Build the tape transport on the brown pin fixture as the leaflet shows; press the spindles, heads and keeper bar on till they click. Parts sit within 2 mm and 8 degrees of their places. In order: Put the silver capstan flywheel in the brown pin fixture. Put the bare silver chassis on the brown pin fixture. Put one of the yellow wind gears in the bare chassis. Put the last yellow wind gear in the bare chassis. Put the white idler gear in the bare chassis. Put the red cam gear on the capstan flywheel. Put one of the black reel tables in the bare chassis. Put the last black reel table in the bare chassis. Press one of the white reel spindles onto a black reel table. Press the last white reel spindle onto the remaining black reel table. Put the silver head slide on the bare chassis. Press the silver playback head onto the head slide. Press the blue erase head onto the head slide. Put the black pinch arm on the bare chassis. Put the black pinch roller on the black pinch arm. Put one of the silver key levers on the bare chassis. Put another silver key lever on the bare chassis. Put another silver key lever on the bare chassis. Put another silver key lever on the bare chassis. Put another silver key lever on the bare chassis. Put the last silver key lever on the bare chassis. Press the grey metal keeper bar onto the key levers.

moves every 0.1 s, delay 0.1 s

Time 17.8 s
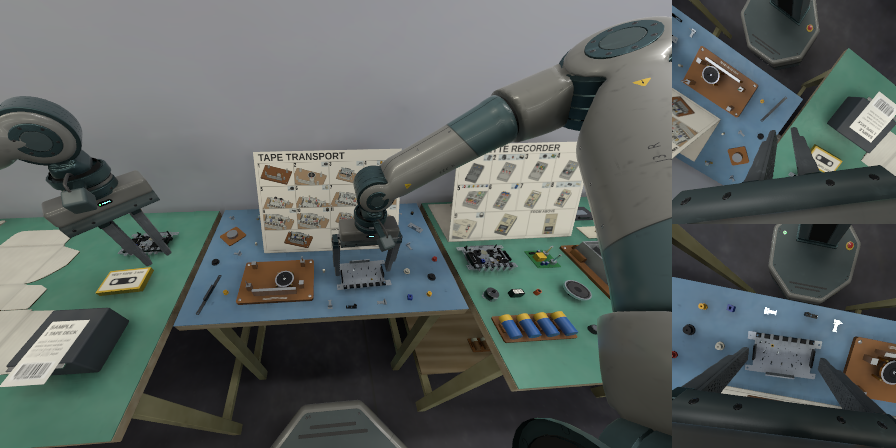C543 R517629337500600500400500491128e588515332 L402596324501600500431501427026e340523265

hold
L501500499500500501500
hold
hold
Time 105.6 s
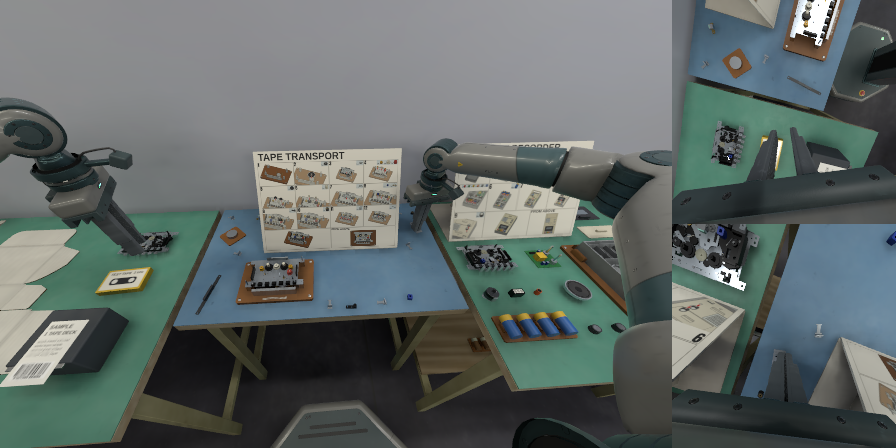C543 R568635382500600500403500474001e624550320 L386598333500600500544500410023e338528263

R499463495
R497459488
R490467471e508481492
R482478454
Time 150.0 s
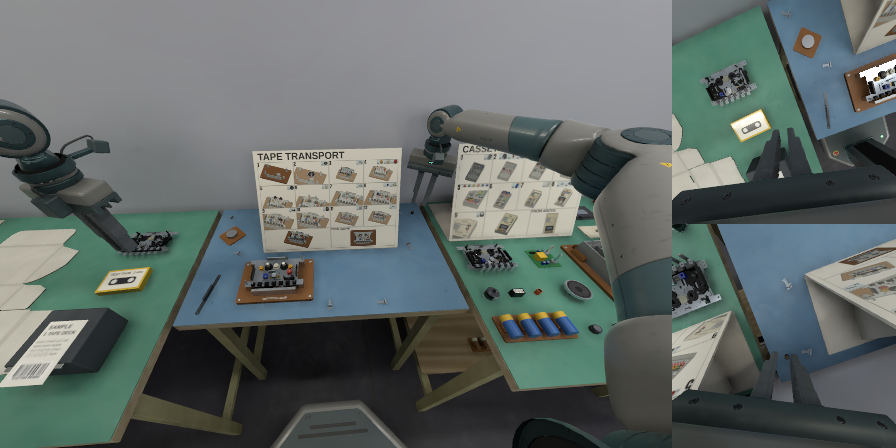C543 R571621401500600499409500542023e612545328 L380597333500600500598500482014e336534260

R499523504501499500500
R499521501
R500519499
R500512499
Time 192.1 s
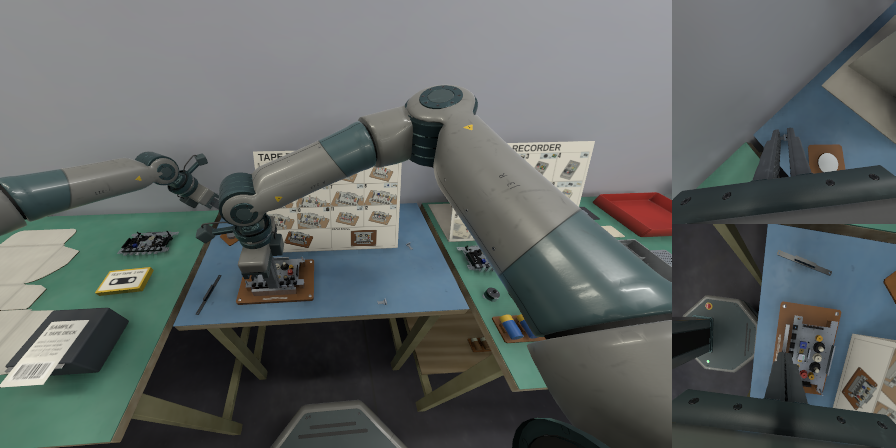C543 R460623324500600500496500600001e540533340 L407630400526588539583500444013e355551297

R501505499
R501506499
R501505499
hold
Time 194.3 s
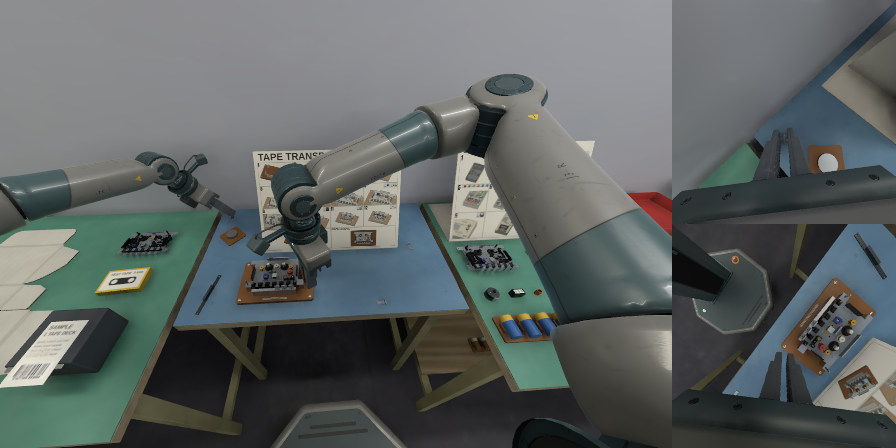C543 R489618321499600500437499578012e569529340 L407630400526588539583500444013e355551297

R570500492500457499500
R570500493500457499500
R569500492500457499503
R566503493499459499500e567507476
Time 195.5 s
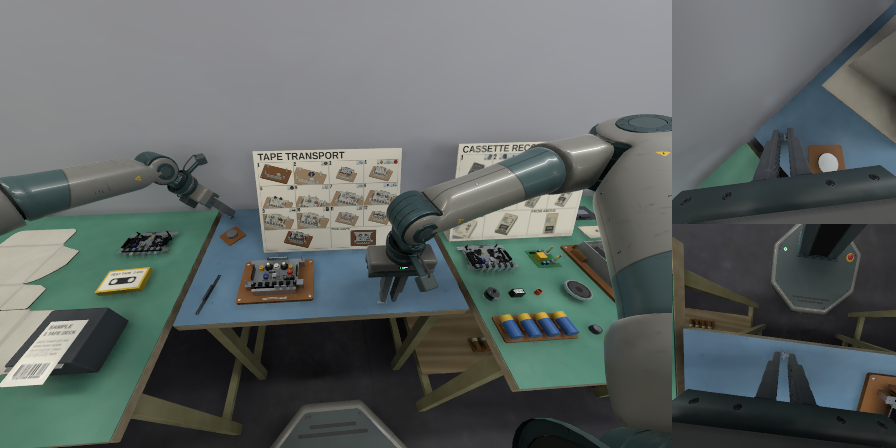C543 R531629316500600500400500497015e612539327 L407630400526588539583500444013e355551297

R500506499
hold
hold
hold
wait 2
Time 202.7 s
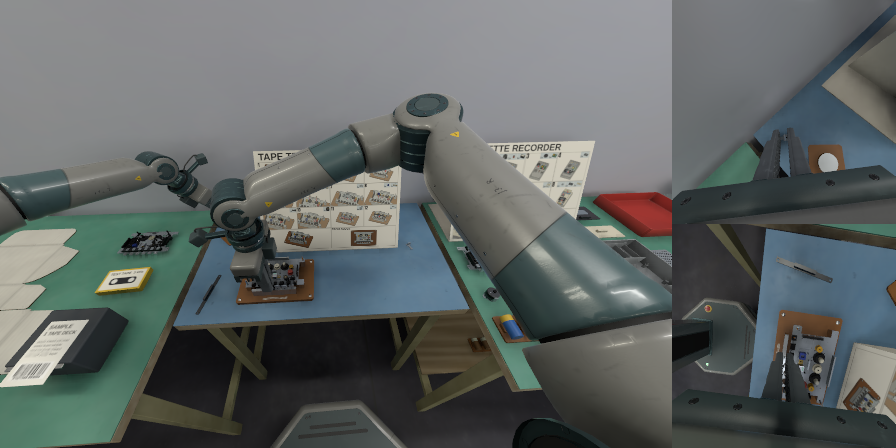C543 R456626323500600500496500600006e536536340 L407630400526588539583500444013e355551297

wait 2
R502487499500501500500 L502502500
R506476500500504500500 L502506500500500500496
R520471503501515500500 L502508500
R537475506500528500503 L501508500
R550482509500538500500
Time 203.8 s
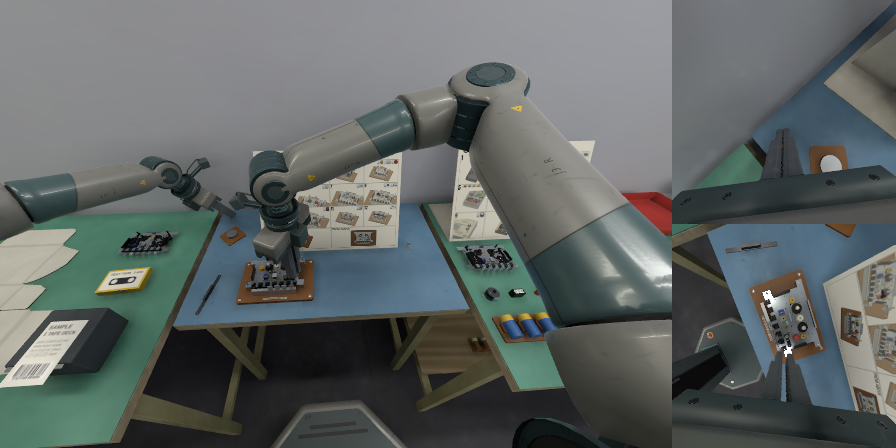C543 R478614327499600501554500584007e562524339 L407633400526588539583500444001e356553298

R558490509500545499503e556487491
R558490509500545500500e557488488
R558491509500544500500e557489485
R558491509499544500500e556491482
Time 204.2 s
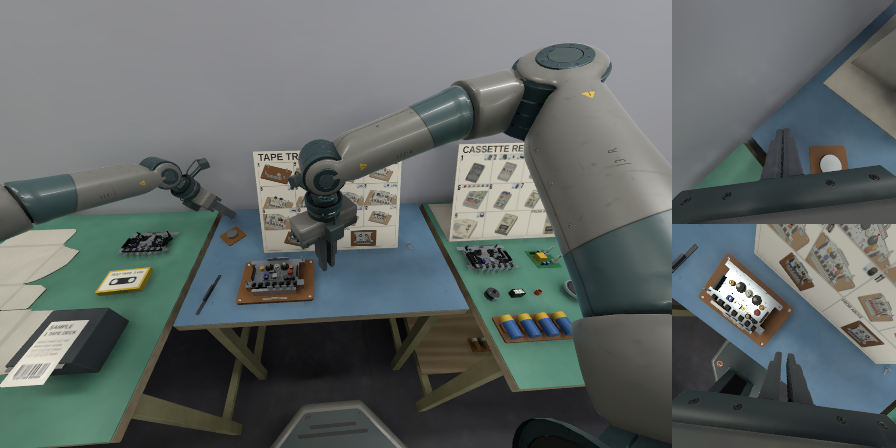C543 R495612330500600501586500550010e577520336 L407634400527588539583500444001e356553298

R558490509499545499500
R558490509500545499500
R558490510500545499503
R559491509500544499500
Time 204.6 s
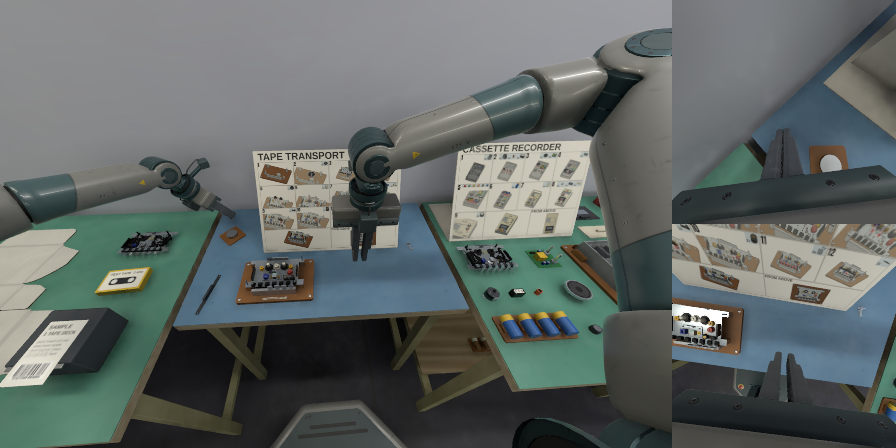C543 R515608333499600500600501498010e597516329 L407633400527588539583500444001e355553298

R558490509500544499500e551498471
R558490509500544499500e549496468
R557490509500544499500
R557491509500544499500
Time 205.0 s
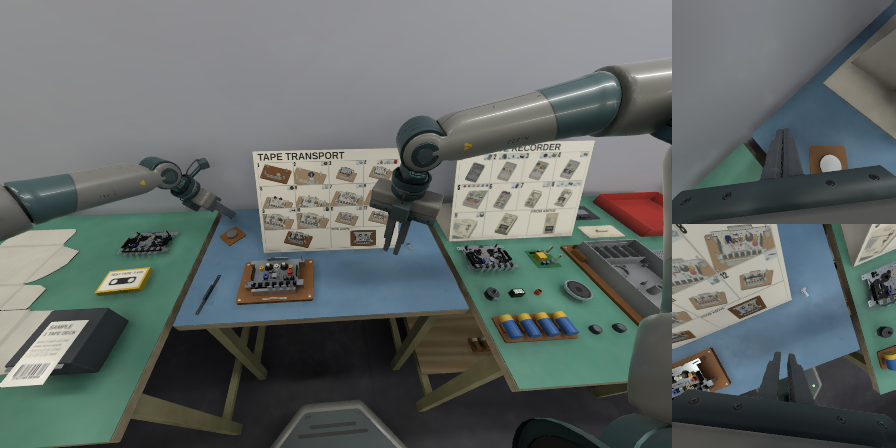C543 R538605337500600500581500442013e620515315 L407633400527588539583500444001e355553298

R554492509500542499500
R546494508500535500500
R535499505500527500500
R521506503500516499500
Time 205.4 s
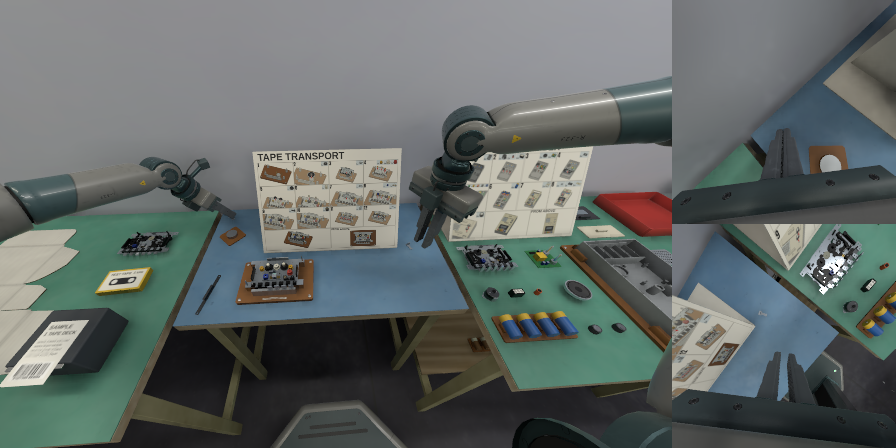C543 R556603340499600500545500411013e632518304 L407633400526588539583500444001e355553298

R509512501e502504500
R502511500500502499500e497501504
hold
hold
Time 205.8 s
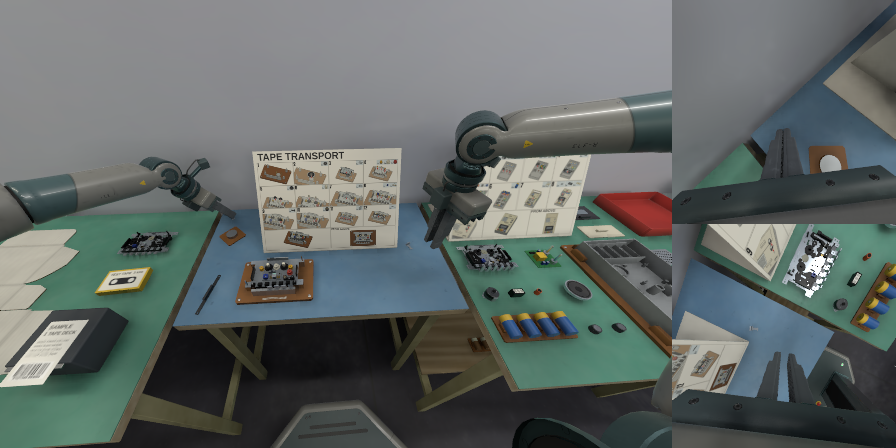C543 R559606341500600500535500406013e633518304 L407633400526588539583500444001e355553298

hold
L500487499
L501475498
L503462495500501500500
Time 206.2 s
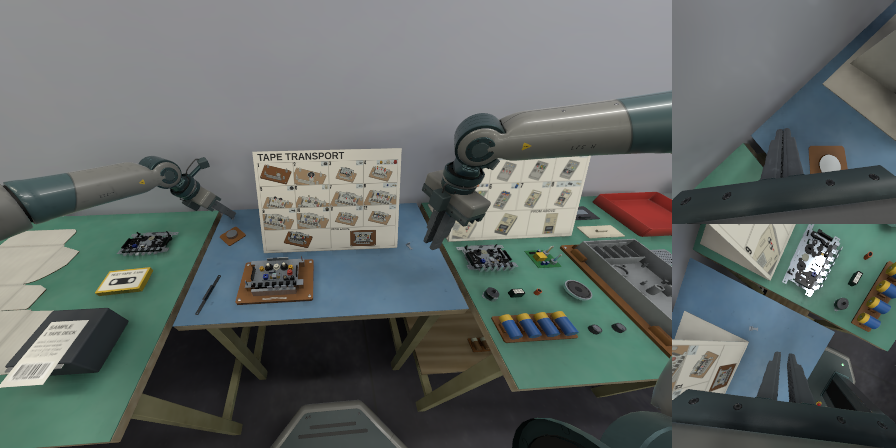C543 R559606341500600500536500407013e633518304 L407632400526588539583500444001e355553298

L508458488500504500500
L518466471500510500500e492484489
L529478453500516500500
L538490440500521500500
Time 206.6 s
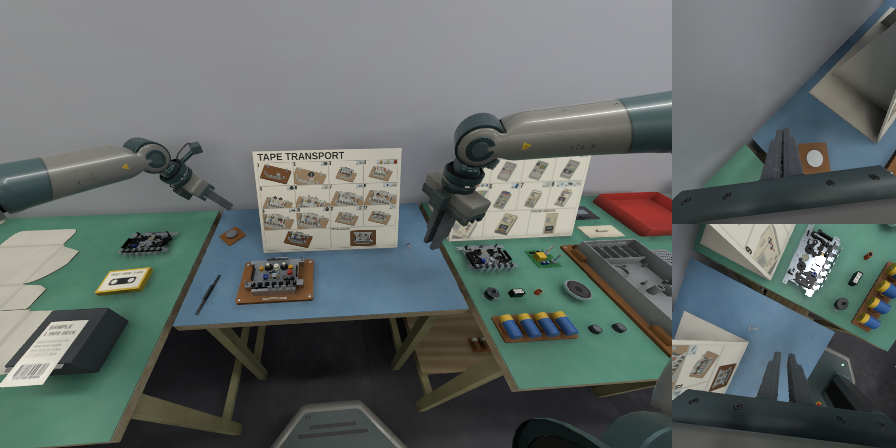C543 R559606341500600500536500407013e633518304 L412618392530588536577500436002e351546293

L542495434500523500500
L543498432499524500500
L543499431499524499500e490500484
L543500431499525499500
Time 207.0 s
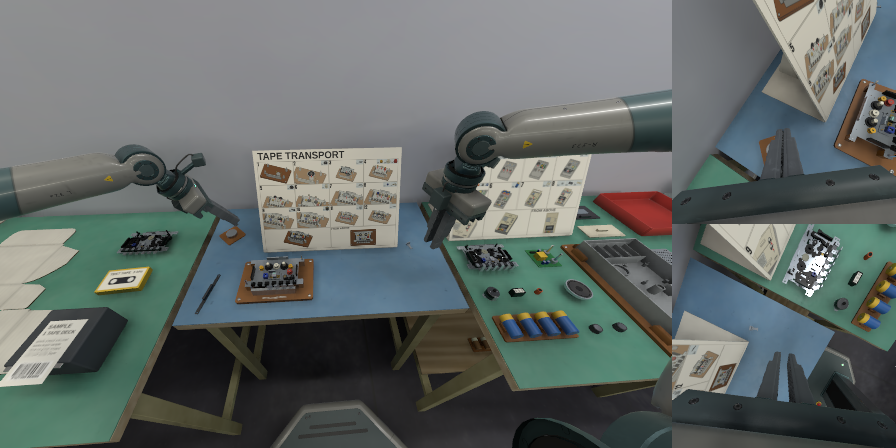C543 R559606341500600500536500407013e633518304 L424617372537588529560501420001e347545287

L543499431499524499500
L543499431499525500500
L542499431499524500500e499500499
L541500432499524500500e501499503
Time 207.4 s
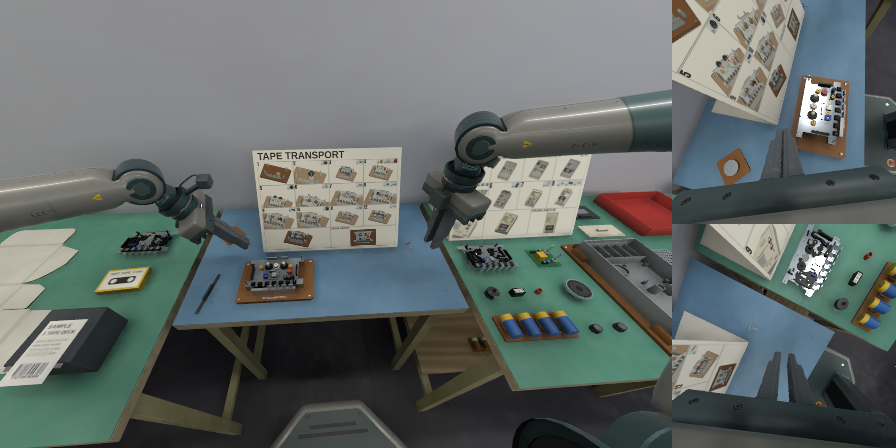C543 R559606341500600500536500407013e633518304 L440617346544588515531501405001e344546283

L539500436499522499500e502499505
L532502446499519499500
L524504459499514499500
L514509476499509500500
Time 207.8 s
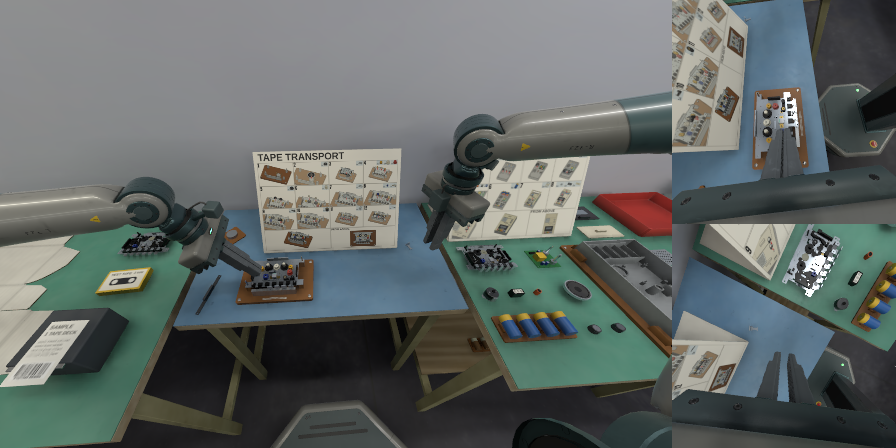C543 R559606341500600500536500407013e633518304 L451618326547588505509501400001e345546284

L507513488
L503512496
hold
hold
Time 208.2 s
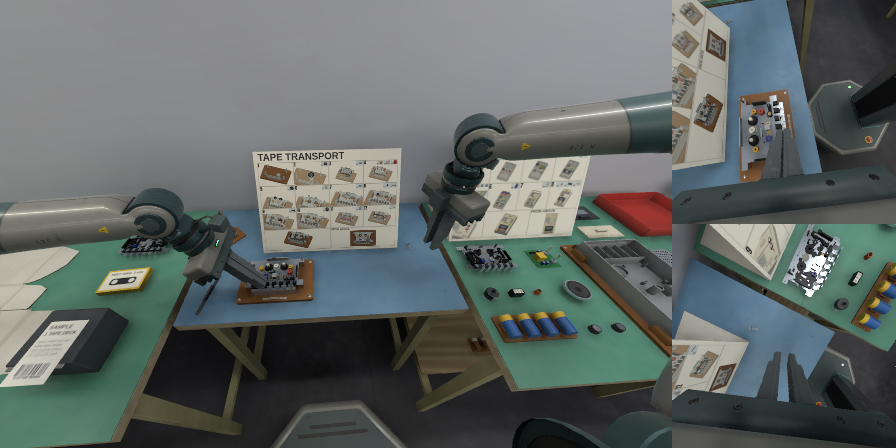C543 R559606341500600500536500407013e633518304 L453622324547588502505500400001e346548286

L500499499
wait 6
L500500499
L500501499
L499502499
L499503499
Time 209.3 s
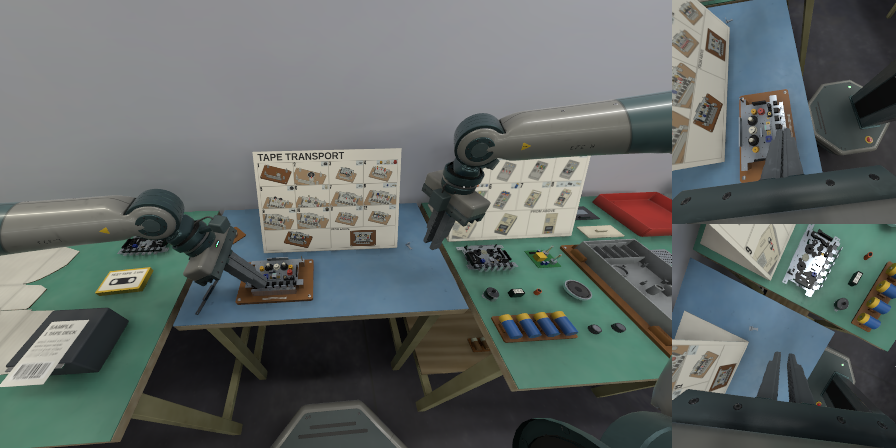C543 R559606341500600500536500407013e633518304 L453622324547588502505500400001e346549286

L500503499
L500504499
L501504499
L500504499
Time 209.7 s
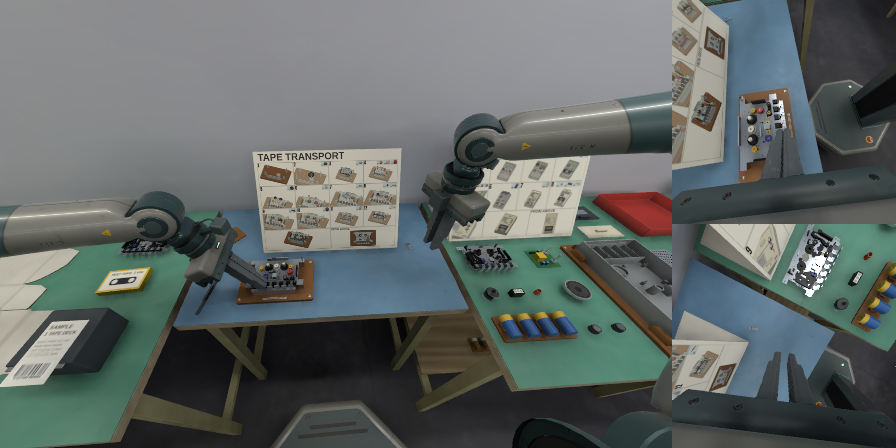C543 R559606341500600500536500407013e633518304 L453624324547588502505500400001e346549286

L500503499
hold
hold
hold
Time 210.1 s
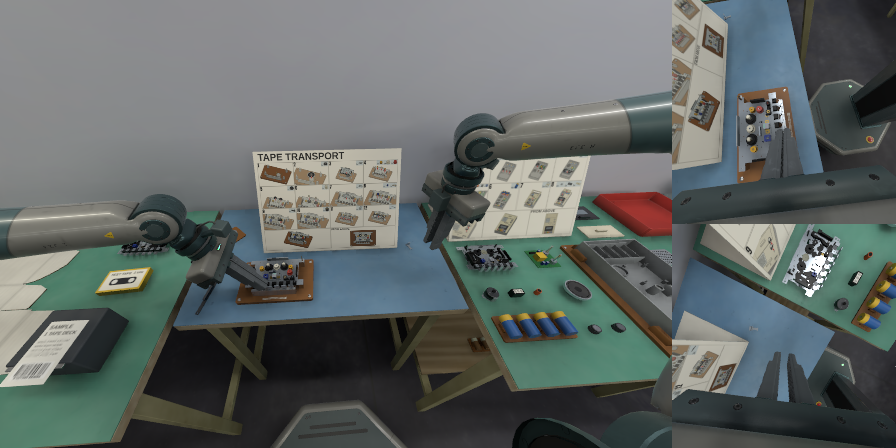C543 R559606341500600500536500407013e633518304 L453625324547588502505500400001e346550286

L500499499500500500510
L500499499500500500507
hold
hold
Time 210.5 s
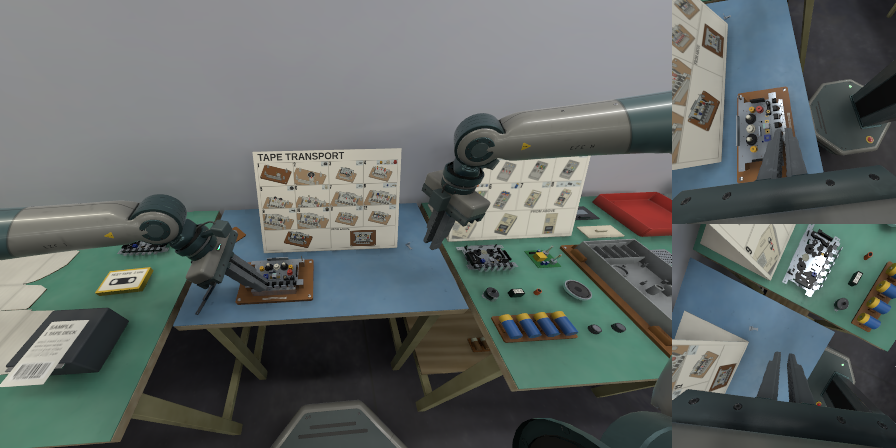C543 R559606341500600500536500407013e633518304 L453625324547588502505500400006e346550286

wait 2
R499508504499500503500 L499488499500499500500
R498518512498500506500 L493476499500497501503
R496528525496500511500 L474470500500488504500e489482478
R494532537495500514500 L453471501499478508503e481482463
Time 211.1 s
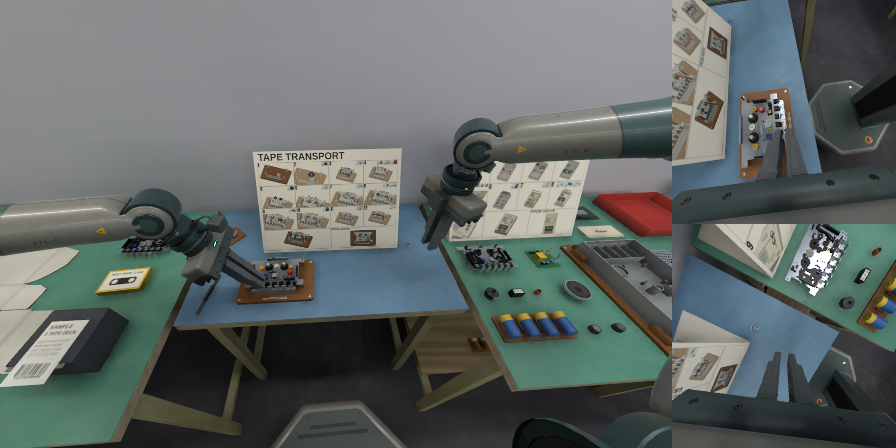C543 R558612345494600497536500407013e634523305 L450619324545589504509500400007e344547283

R493526547494500516500 L435475501497470510500e479483453
R492518551495500516500 L426476501496467511500
R493516543496500512500 L423478500494465511500
R496519529498500508500 L422477499493465512504
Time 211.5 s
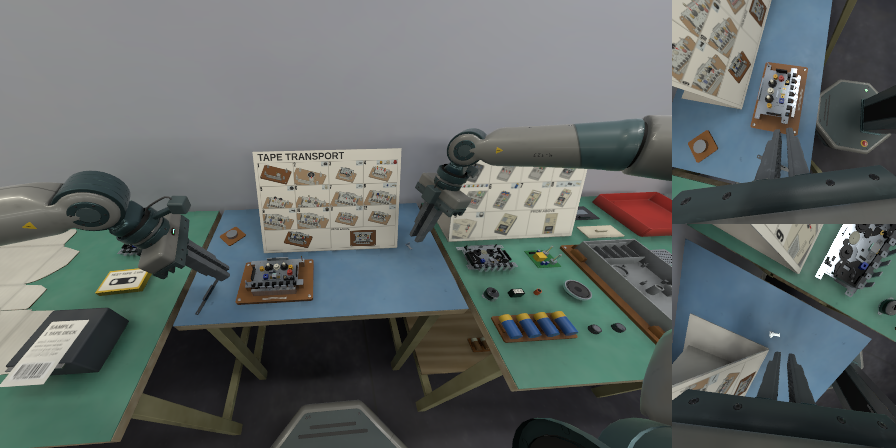C543 R556620361476597490536499407013e632533311 L426610325531594515546499411010e337542265

R498521515 L422477499492465511500
R499521506501501502500 L422477498491465511500
R499519501 L423477497490465509500
R500517499 L423477496489465508504e497496482
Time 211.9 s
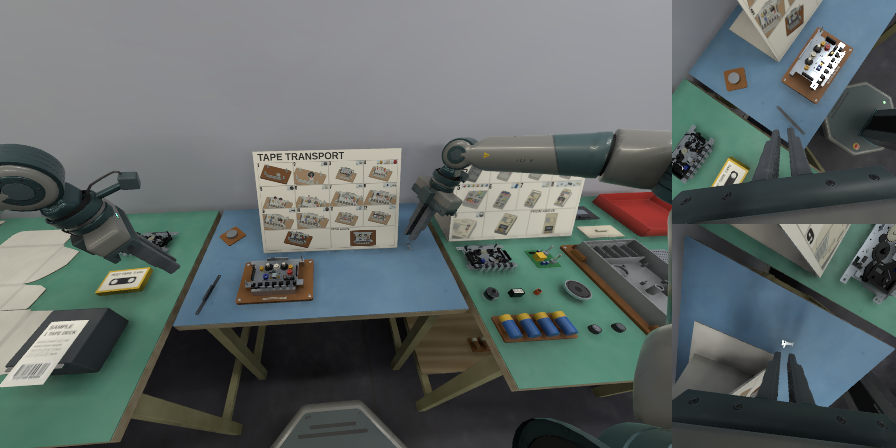C543 R556627365473596489536500407013e630538313 L399603325513598514578499438014e333542253

R500512499 L425477496488465507500
L430478495488467506500
L442483496490472505500
L456490496492479504500
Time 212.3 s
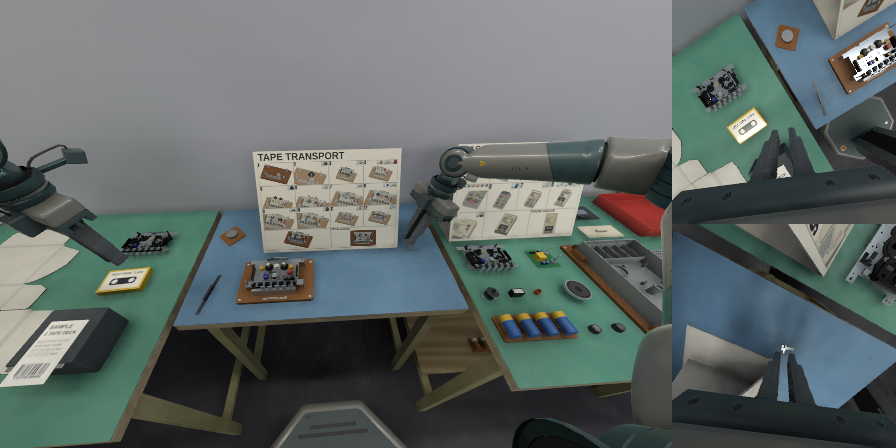C543 R556631365473596490535500406013e630539314 L375596324503600504596498473018e332542248

L474501497495487503500
L488509499
L497510499
hold
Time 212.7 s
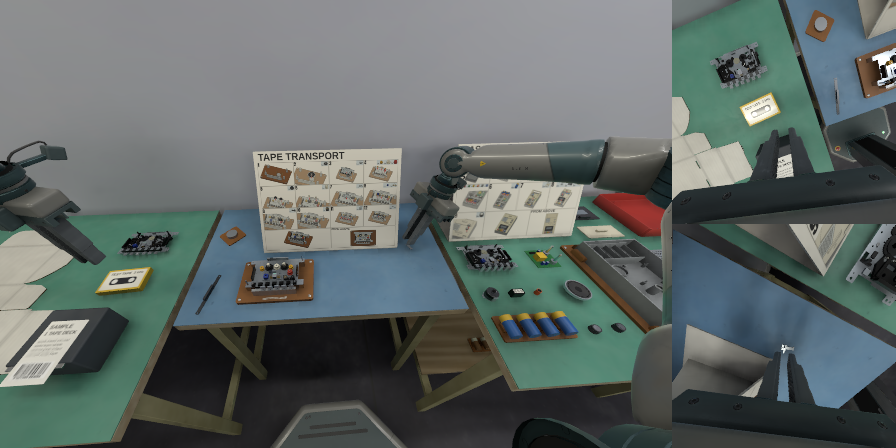C543 R556630365473596490535500406013e630539314 L368597324501600500599499484018e332542248

hold
hold
R501502500
R501506501500500500496
R501509501
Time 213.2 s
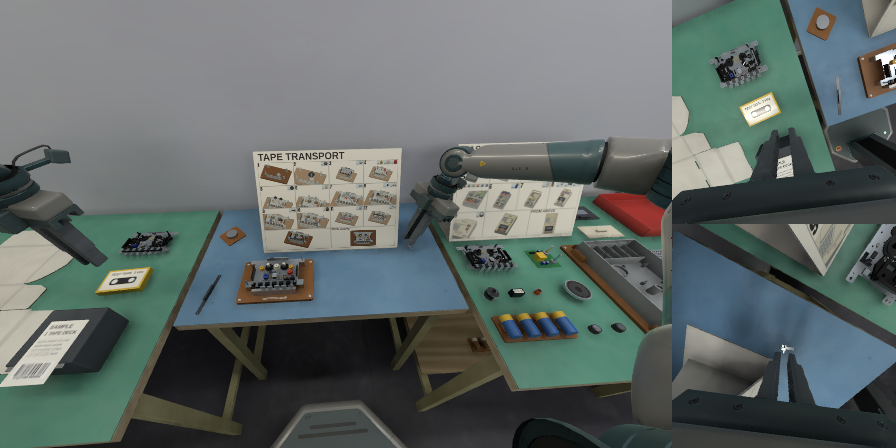C543 R556631366473596490535500406013e630540314 L368598324500600500599500484018e332543248

R501509500
hold
hold
hold
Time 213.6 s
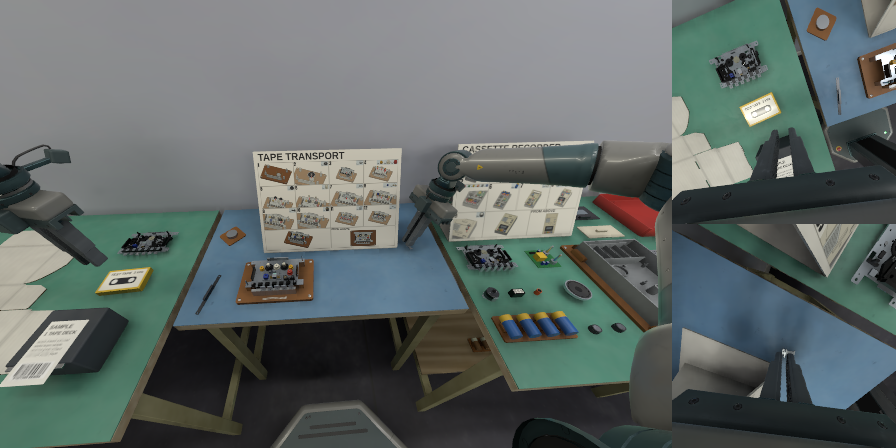C543 R556634366473596490535500406009e630541314 L368598324500600500599500484018e332543248

R501500499500500500491
hold
hold
hold
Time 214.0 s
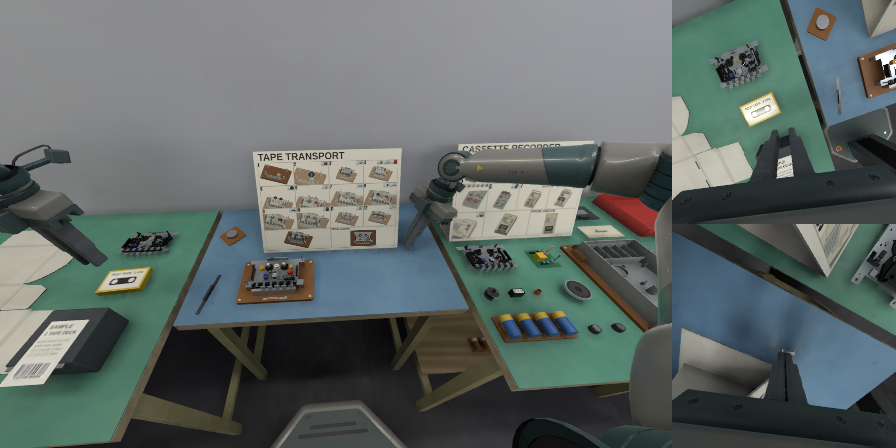C543 R556634366473596490535500406001e630541314 L368598324500600500599500484018e332543248

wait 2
R500488500
R500476499500499500500
R499463495500497500500e501481496
R497459486500492500500
R492466468500481500500
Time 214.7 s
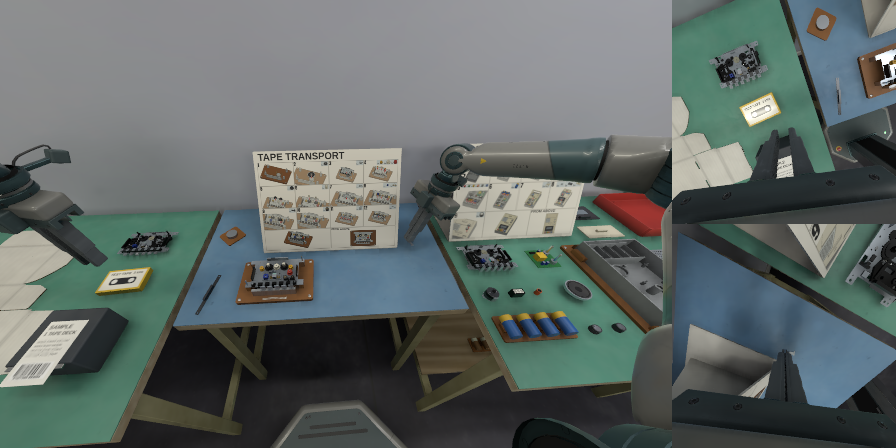C543 R556626365473596489537500407001e631536313 L368598324500600500599500484018e332543248

R487478449500470500500 L500499499
R482490437499461501500
R477496435499457501500
R468499444499455500500e475494521
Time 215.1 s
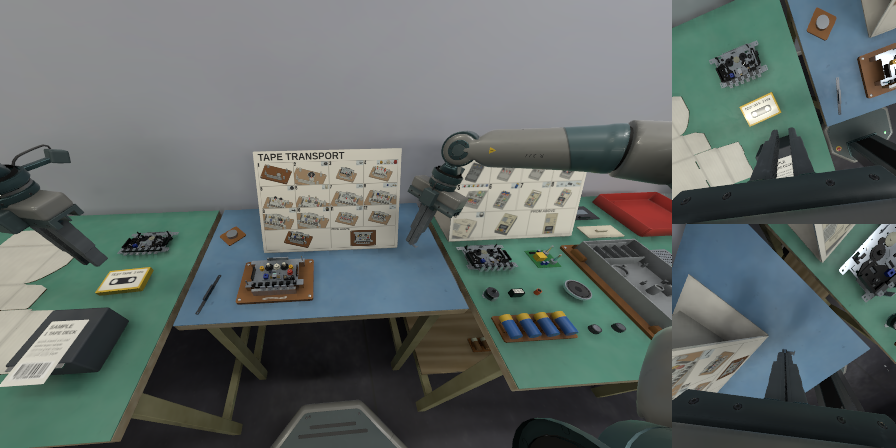C543 R551618349479596481568500426001e631533312 L368598324500600500599500484018e332543248

R458499456499455500500
R446499469499455500500
R438499478499456500500
R434499484499456500500
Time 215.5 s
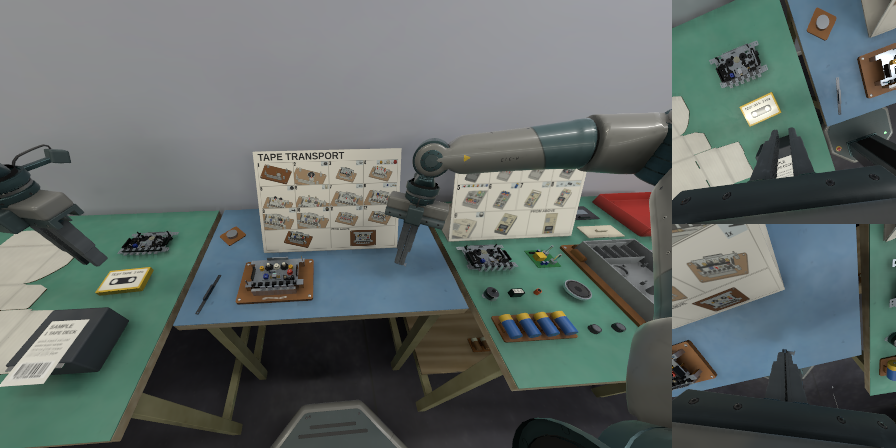C543 R538618335490596473594500465001e620531321 L368598324500600500599500484018e332543248

R433499486500456501500e414499540
R432499487500456501500
R432499488500456501500
R432499489500456501500
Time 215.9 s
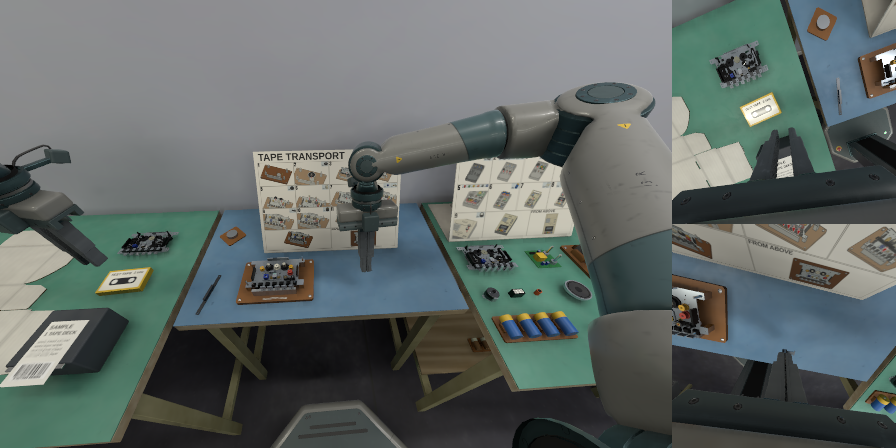C543 R511618330508596472597499525001e583531338 L368598324500600500599500484018e332543248

R431499489500456501500
R431499490500456501500
R431499490500456501500
R431499490500456501500
